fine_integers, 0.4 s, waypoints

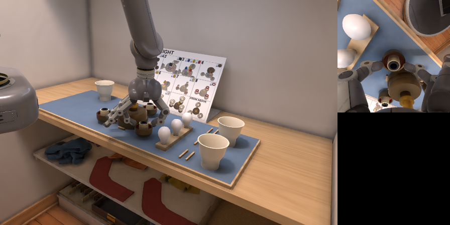R 509 45 59, 1 4 -100, -85 53 1, 52, tips 0 -39 161, 30 125 157, 0 36 163, -30 125 157. Base. Camera 77 -646 440, 57 73 -38, 80 -60 6
50876,4484,5921,-15141,27157,472,5161,0,-3888,16062,3034,12470,15683,0,3603,16284,-3034,12490,15678,0,0,0

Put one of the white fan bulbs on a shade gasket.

50867,4450,11044,-15131,27128,435,5208,0,-3847,16092,3034,12562,15633,0,3637,16294,-3034,12495,15718,7,1,-2
